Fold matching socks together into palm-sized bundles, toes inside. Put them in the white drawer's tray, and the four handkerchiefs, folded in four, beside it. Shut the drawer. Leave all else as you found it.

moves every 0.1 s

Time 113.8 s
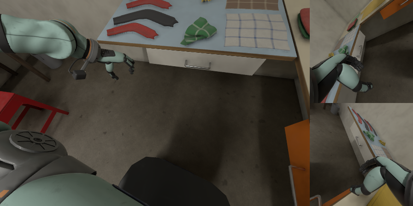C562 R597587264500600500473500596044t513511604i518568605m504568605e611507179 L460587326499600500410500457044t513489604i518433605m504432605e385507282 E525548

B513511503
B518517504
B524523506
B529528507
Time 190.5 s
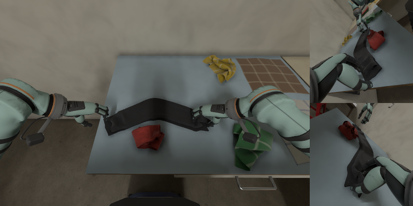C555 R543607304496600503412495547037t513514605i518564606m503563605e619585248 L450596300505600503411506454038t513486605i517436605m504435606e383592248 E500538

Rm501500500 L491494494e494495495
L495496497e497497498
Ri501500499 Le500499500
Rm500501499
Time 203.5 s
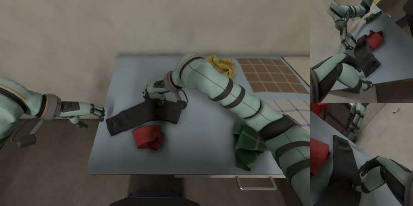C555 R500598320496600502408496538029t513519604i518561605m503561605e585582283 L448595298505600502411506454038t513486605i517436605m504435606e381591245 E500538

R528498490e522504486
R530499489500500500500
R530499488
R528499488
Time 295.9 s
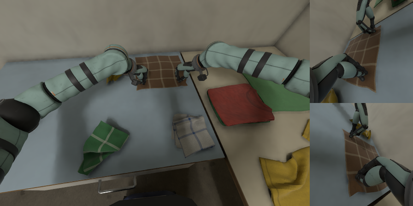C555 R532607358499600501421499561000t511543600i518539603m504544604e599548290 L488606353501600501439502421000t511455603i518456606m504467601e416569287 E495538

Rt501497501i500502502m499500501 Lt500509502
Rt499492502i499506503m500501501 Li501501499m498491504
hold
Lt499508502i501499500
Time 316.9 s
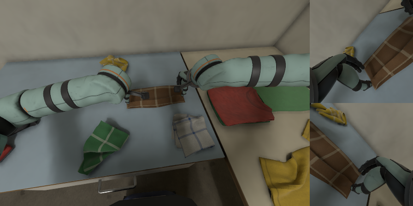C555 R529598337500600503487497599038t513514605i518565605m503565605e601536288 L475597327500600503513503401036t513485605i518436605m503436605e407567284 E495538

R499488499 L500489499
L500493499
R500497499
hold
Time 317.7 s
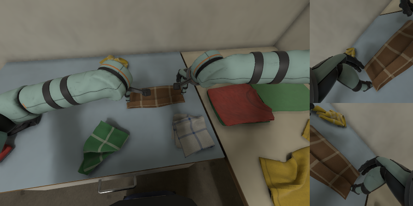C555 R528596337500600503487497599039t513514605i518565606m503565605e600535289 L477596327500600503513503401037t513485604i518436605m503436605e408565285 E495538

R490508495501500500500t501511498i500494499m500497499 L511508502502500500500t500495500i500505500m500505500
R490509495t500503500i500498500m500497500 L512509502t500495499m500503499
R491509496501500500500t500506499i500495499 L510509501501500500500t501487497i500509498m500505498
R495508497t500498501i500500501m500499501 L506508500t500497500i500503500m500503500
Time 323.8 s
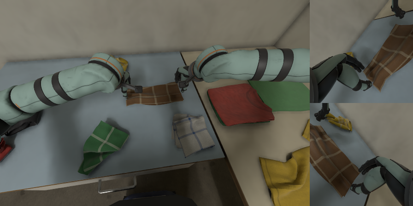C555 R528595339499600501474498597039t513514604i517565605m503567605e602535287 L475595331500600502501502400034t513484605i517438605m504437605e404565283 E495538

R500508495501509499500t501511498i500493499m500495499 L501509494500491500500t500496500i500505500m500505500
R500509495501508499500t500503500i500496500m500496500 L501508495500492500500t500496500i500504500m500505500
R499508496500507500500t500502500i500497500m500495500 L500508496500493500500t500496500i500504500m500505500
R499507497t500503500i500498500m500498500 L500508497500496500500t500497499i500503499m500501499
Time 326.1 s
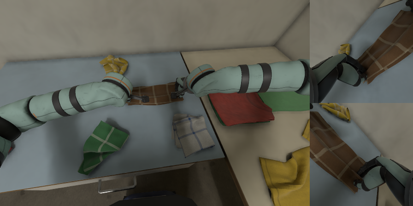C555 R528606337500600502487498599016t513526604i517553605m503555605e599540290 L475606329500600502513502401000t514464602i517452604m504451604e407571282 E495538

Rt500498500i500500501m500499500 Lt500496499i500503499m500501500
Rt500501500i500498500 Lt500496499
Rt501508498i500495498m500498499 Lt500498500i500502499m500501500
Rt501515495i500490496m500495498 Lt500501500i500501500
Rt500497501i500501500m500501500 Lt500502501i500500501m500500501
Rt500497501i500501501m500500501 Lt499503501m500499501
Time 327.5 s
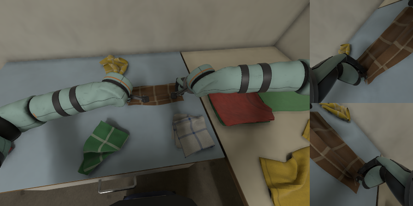C555 R528606337500600502487498599000t512537601i518545604m504546603e599540290 L475606329500600502513502401000t513464602i517453604m503456603e407571282 E495538

Rt504523487i498481490 Lt504475486
Lt504474486i500519491m501505498
Rt505523487m500493498
Ri498480490 Lm501506498
Lt504474485i500520490
Rt505524487m501493497 Lt504473485
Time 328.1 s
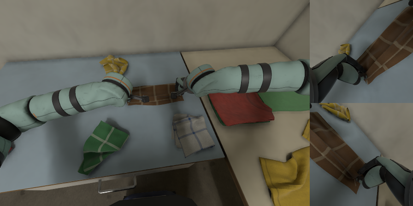C555 R528606337500600502487498599000t512538602i519545605m503545604e599540290 L475606329500600502513502401000t513464603i517453604m504457603e407571282 E495538

Ri497480490
Lm500507496
Rt505524486m500492496 Lt504473484i499521490
R499496500t505525486i497480489 L499496499
R499492501 L499492500m501506497
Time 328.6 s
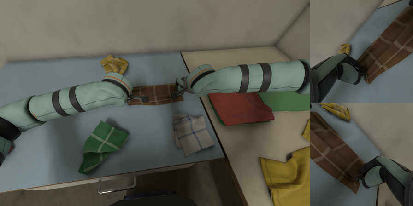C555 R528606337500600502487498599000t512538602i519544605m503545604e599540290 L475606329500600502513502401000t513463603i517453605m502459603e407571282 E495538

R500487502i497479489 L499487502
R500484503 L499484503t504472484
R499482504 L498482503i499522489
R499481505m502491496 L498481504
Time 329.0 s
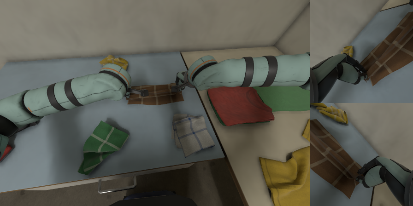C555 R527600339500600502486498599000t511538602i518545605m502545604e599537290 L475600331500600502513502401000t513463603i517453605m503459603e407567283 E495538

R500482506 L498481505
R500482507 L497481506m502506497
R499481508 L497481507
R499480509t505526485 L498480508
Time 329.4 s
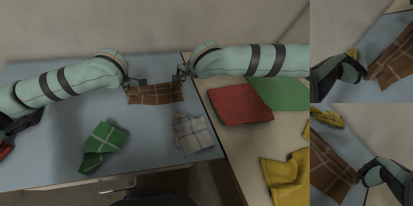C555 R527592342499600502487498599000t512538602i518544605m504545604e599533290 L474592334500600502513501401000t514463603i518453605m505459603e407563285 E495538

R499480509 L498479509
R499480509 L498479510
R499482509i497478488 L498480510
R499482510 L498481509
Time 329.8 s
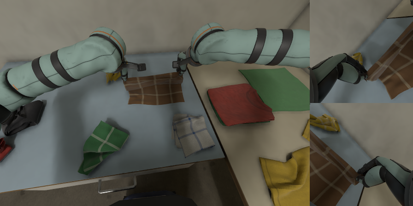C555 R527584347500600501486498599000t512538602i519545605m504545604e597530290 L473584339500600501513501401000t514464603i518453605m505459603e409557287 E495538

R499482510 L498482509
R499482509 L497481510
R499483509 L497482510
R499484509 L498483510
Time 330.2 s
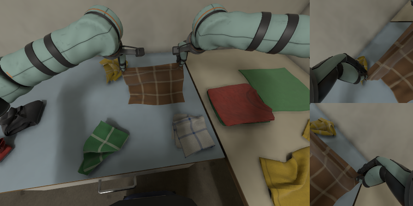C555 R526577351499600501486499599000t512538602i519545605m504545604e595528291 L472576344500600501513501401000t514464603i518453605m505459603e410553288 E495538

R499486508 L498486508
R499490505 L498489505
R500495502 L499494502
hold
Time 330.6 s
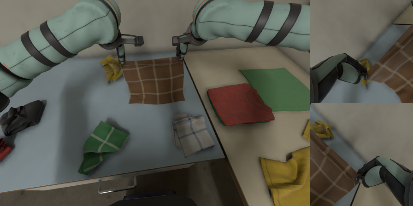C555 R526573354500600502486498599000t512538602i519545605m504545604e593526291 L472572347500600501513501401000t514464603i518453605m505459603e412551289 E495538

hold
hold
R501501501 L499501501
R501503504 L499504505
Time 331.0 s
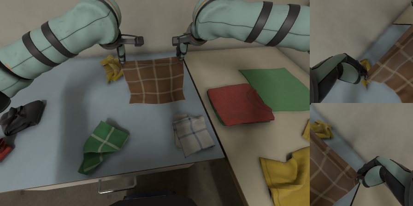C555 R526574355499600502486498599000t512538602i519545605m504545604e593527291 L472573347500600502513502401000t514464603i518453605m505459603e412551289 E495538

R501507508 L500507509
R501511511 L500510511
R502513512 L500512513
R502513512 L500513513
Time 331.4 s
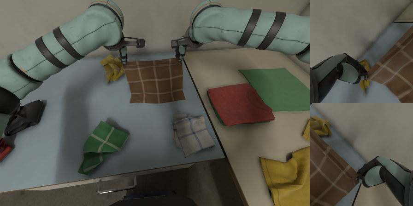C555 R526579360499600501487499599000t512538602i519544605m504545604e592530293 L473578353500600501513501401000t514464603i518453605m505459603e414554289 E495538

R502513510 L501513510
R502513508e494507504 L500513508
R502513506 L501514506
R502512504 L501513504
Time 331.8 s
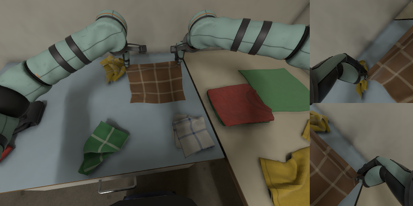C555 R527586364499600501486499599000t512538602i519544605m504545604e590533295 L473584357500600501513501401000t514464603i518453605m505459603e417558290 E495538

R502511500 L501512499
R503508494 L502510494
R503506488 L502508488
R503505484 L502506483
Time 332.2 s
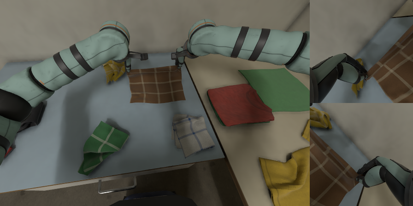C555 R528590361500600502486498599000t512538602i519544605m504545604e592535294 L474589354500600502513502401000t514464603i518453605m505459603e416560289 E495538

R503506483 L502506483
R503507484 L502508484
R503507486 L501508485
R502507486 L501508486
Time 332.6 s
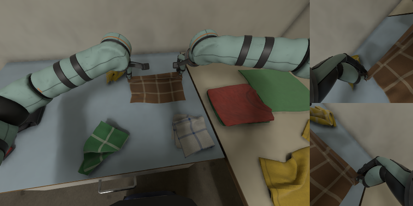C555 R529593355499600502487498599000t512538602i519544605m504545604e595536292 L475593348500600502513502401000t514464603i518453605m505459603e414563288 E495538

R502507486 L501508486
R502507486 L501509486
R502508485 L501510485
R502510485 L501510484
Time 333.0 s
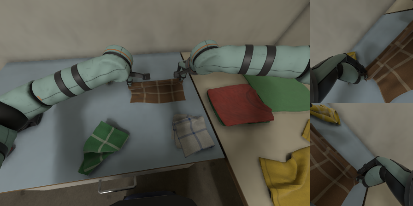C555 R530597349500600502487498599000t512538602i519544605m504545604e598537291 L476597342500600502513502401000t514464603i518453605m505459603e412566286 E495538

R502509486 L501509486
R502507488 L501507489
L500503493
hold
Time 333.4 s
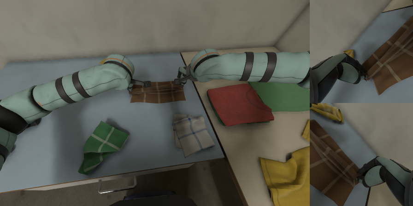C555 R530600346499600502487498599000t512538602i519544605m504545604e599538290 L476600338500600502513502401000t514464603i518453605m505459603e411568285 E495538

hold
hold
R501500497 L500500498
R501501495 L500501497
R502502493 L501502496
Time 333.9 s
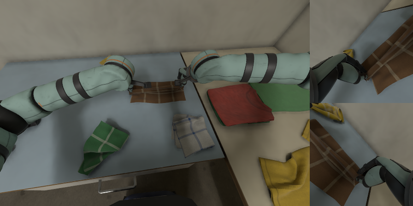C555 R530601345499600502487498599000t512538602i519544605m504545604e600538290 L477601338500600502513502401000t514464603i518453605m505459603e411568285 E495538

R502503491 L501503495
R502504491 L501504494
R502504491 L501504494
R502504492 L501504494
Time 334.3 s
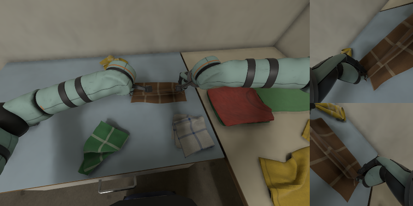C555 R531603341500600502487498599000t512538602i519544605m504545604e601539289 L477603336500600502513502401000t514464603i518453605m505459603e411570284 E495538

R502504493 L501504494
R502504493 L501504495
R501504494 L501504496
R501505496 L500505497
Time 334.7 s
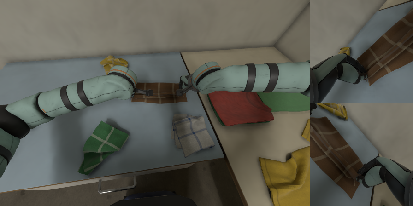C555 R532606339500600502487498599000t512538602i519544605m504545604e602541288 L478606334500600502513502401000t514464603i518453605m505459603e411572284 E495538

R500506497 L499506498
hold
hold
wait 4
R500500499 L499501499
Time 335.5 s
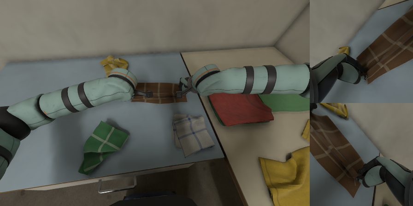C555 R532607339500600502487498599000t512538602i519544605m505545604e602542288 L478607334500600502513502401000t514464603i518453605m505459603e411573284 E495538

R500501499t504522488i497481491m499492496 L499502499t503475487i498519491m499505497
Rt502510496i498491496m499497498 Lt501488495i499511496m499501499
Rt501497501i499500499m499501500 Lt499501500i499502499m499496501
Rt501494502i499502500m501502501 Lt498504501i499500500m499495502
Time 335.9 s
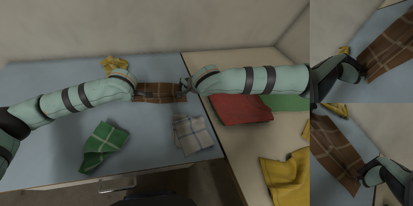C555 R532607339500600502486498599000t511537603i518546605m503546605e602542288 L478607335500600502513502401000t514465604i518453605m504457604e411573284 E495538

Rt502493502 Lt498505501m499494502
Rt502493502i499502500m501502501 L500500499t498505501i500499500m499494502
Rt501493501i500503500m500503501 Lt498506501i500498500m499497501
R500500498t501494501 L500500498t498506501m500499500
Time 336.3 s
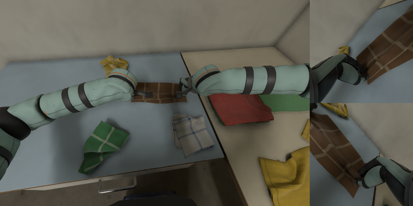C555 R532607339500600502487498599004t513531604i517548605m504547605e602542288 L478607335500600502513502401002t513467604i518453605m503452605e411573284 E495538

R500500497t501491501i500505500m500506501 L500500497t499508501i500496501m500498500
R500500496t500493501i500502500m500505501 L500500497t499507501
R500500496t500490501i500504500m500508500 L501500497t499510501i500495501m500496500
R500500496t500493501i500501500m500506500 L501501497i500496500m500499500
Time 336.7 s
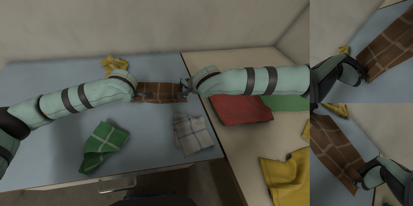C555 R532607338500600502486498599014t513526605i518552605m504553605e603542288 L478607334500600502513502401010t512472604i518450606m503449605e411573284 E495538

Rt500490500i500504500m499508500 L500501497t500510500i499494500m500497500
R500500497i500502500m500502500 L500501497t500508500m500499500
R500500496t499490500i500505500m500502500e499498501 Lt501510500i500493500m500496500
R499500496t499492500i500503500 L500500497t501509500i500493500
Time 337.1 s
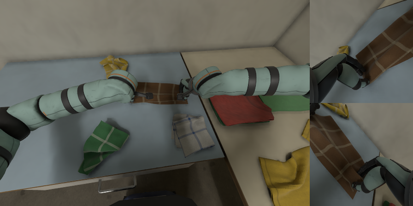C555 R532607337500600502487498599024t513520604i518555605m504557605e603541288 L478607333500600502513502401019t512478604i517446605m503447605e411573284 E495538

R499500497t499491500i500505500m500503500 L500500497t501508500i500492500m500495500
R500500497 Lt501507500i500492500m500494500
R500500496t500492500i500504500m500505500 L501500498t501505501m500494500
R500500496i500503500m500505500 L501500497t500500501i501498500m500499500
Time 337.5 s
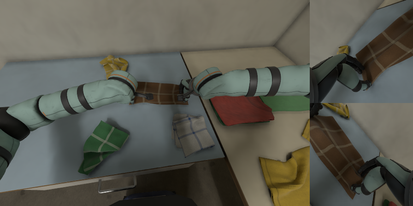C555 R532607335500600502486498599033t512514604i518560605m504560605e603541287 L478607332500600502513502401031t513483604i517439605m503441605e411573283 E495538

Lt501490499i500506499m500505499
Rt500495500 Lt502479495i500514497m500510498
Rt500505500i500497500m500499500 Lt503472490i499519495m500511496
Rt501513499i500492499m500495500 Lt502480493i500513497m500507498
